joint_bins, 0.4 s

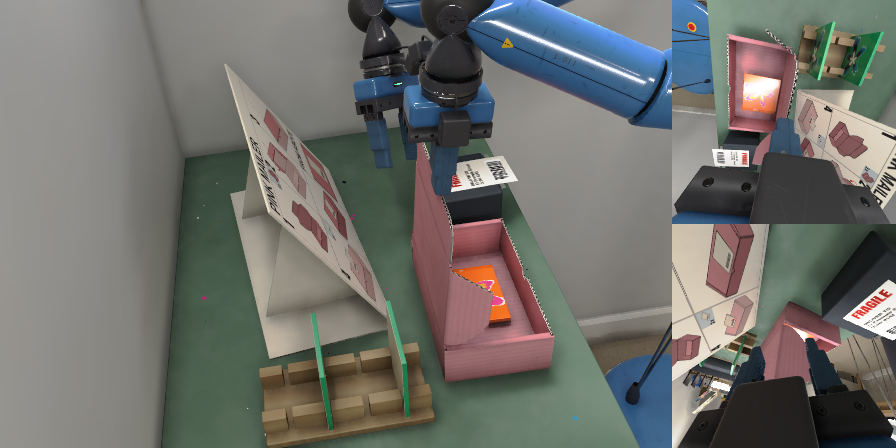R joints 7 36 53 28 -95 47, 623 -175 173, -5 48 -88, -80 -54 -25, 53. L joints -20 33 80 -2 -109 109, 601 33 272, 8 0 -100, 100 -1 8, 0. Torso joints 821. Base. Camera 750 745 815, -1 -77 -64, -99 10 -10

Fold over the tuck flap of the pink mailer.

128 131 122 128 130 127 144 126 114 139 129 130 131 1 128 128 128 128
